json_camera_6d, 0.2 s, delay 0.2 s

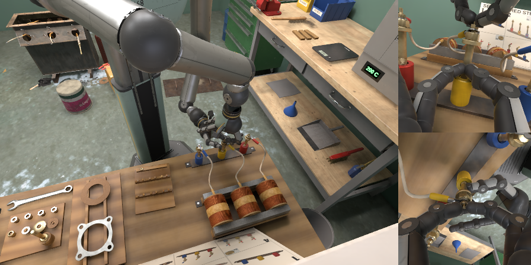R 97 29 811, -5 62 78, -85 -44 29, 4, tips 0 -12 130, 23 102 130, 0 9 131, -23 101 130. L 91 52 869, 43 56 -70, -90 24 -36, 0, tips 0 8 144, 23 -95 136, 0 -5 147, -23 -93 137. Base. Camera 762, 3 -64 -77
{"right": {"position": [0.097, 0.029, 0.811], "rotation": [-0.529, 0.651, -0.545, -0.847, -0.442, 0.295], "gripper": 0.004, "thumb": [0.000, -0.012, 0.130], "index": [0.023, 0.102, 0.130], "middle": [0.000, 0.009, 0.131], "ring": [-0.023, 0.101, 0.130]}, "left": {"position": [0.091, 0.052, 0.869], "rotation": [0.035, -0.790, -0.612, -0.902, 0.239, -0.359], "gripper": 0.000, "thumb": [0.000, 0.008, 0.144], "index": [0.023, -0.095, 0.136], "middle": [0.000, -0.005, 0.147], "ring": [-0.023, -0.093, 0.137]}, "base": [0.000, 0.000, 0.000]}

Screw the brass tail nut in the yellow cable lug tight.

{"right": {"position": [0.098, 0.030, 0.812], "rotation": [-0.995, 0.038, -0.089, -0.084, -0.790, 0.607], "gripper": 0.000, "thumb": [0.000, 0.003, 0.118], "index": [0.023, 0.090, 0.139], "middle": [0.000, -0.014, 0.113], "ring": [-0.023, 0.090, 0.139]}, "left": {"position": [0.094, 0.058, 0.863], "rotation": [0.036, -0.790, -0.612, -0.902, 0.237, -0.360], "gripper": 0.000, "thumb": [0.000, 0.004, 0.143], "index": [0.023, -0.097, 0.135], "middle": [0.000, 0.007, 0.143], "ring": [-0.023, -0.092, 0.137]}, "base": [0.000, 0.000, 0.000]}
